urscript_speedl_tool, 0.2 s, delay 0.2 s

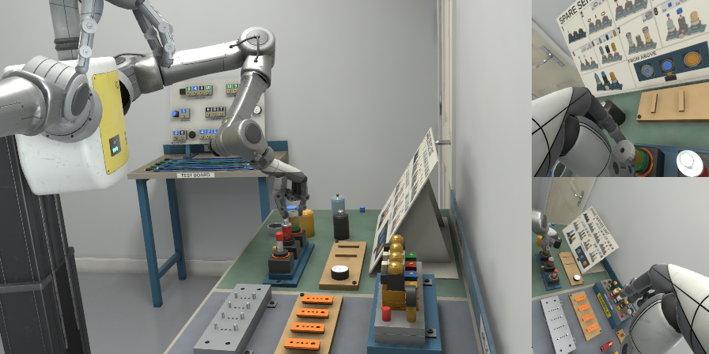R -216 13 856, 0 100 0, 93 0 36, 104, tips 9 -10 133, 25 112 135, 7 113 135, -11 113 131. L 34 424 1344, 0 100 0, -92 0 -40, 12, tips 15 -30 134, 17 -69 135, 7 -47 76, -11 -43 68. Base. Camera 535, -2 24 97, 100 8 0

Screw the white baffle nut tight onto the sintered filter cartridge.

speedl(in_tool([0.003, 0.000, -0.001, 0.00, 0.00, 0.00]), a=5) # right
rq_move(0) # right
set_thumb([0.000, 0.000, 0.000]) # right
set_index([0.000, 0.000, 0.000]) # right
set_middle([0.000, 0.000, 0.000]) # right
set_ring([0.000, 0.000, 0.000]) # right
speedl(in_tool([0.001, 0.000, 0.000, 0.00, 0.00, 1.82]), a=5) # left
rq_move(255) # left
set_thumb([0.000, 0.000, 0.000]) # left
set_index([0.000, 0.000, 0.000]) # left
set_middle([0.000, -0.001, -0.009]) # left
set_ring([0.000, -0.005, -0.014]) # left
set_base([0.000, 0.000, 0.00])
